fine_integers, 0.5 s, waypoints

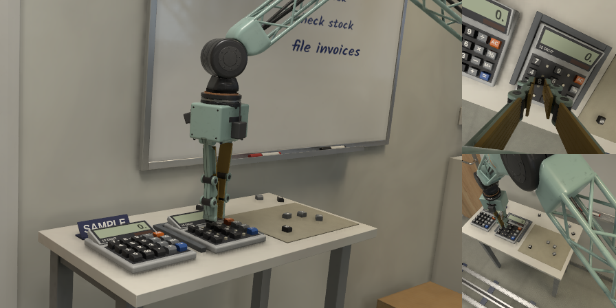R 911 -374 880, -1 1 -100, -96 -27 0, 19. Base. Camera 1762 560 1248, -68 -71 -19, -73 68 8
91130,-37369,88031,-24955,18980,222,1855,0,0,0

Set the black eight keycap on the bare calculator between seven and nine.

90728,-40594,86103,-22254,22155,54,0,0,-6,1
